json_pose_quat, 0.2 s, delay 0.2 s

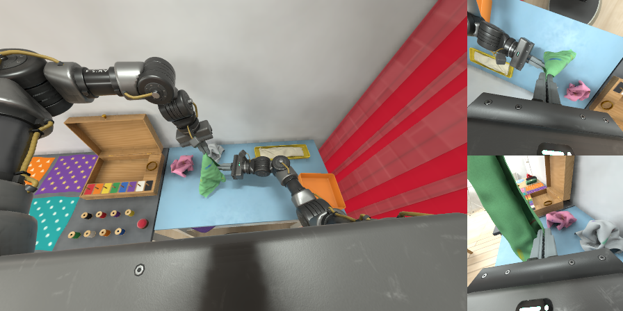R 490 32 170, 21 94 -26, 98 -22 0, 2. L 464 70 350, -9 -25 -96, -10 96 -24, 2. Base. Head -5 57. Camera 120 -6 838, 54 -5 -84, -9 -100 0
{"right": {"position": [0.490, 0.032, 0.170], "rotation": [0.379, -0.620, -0.497, -0.475], "gripper": 0.002}, "left": {"position": [0.464, 0.070, 0.350], "rotation": [0.050, 0.044, -0.990, 0.125], "gripper": 0.002}, "base": [0.000, 0.000, 0.000], "head": [-0.086, 0.995]}

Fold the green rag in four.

{"right": {"position": [0.489, 0.029, 0.171], "rotation": [0.379, -0.620, -0.499, -0.473], "gripper": 0.000}, "left": {"rotation": [0.054, 0.054, -0.989, 0.125], "gripper": 0.000}, "base": [0.000, 0.000, 0.001], "head": [-0.083, 0.996]}
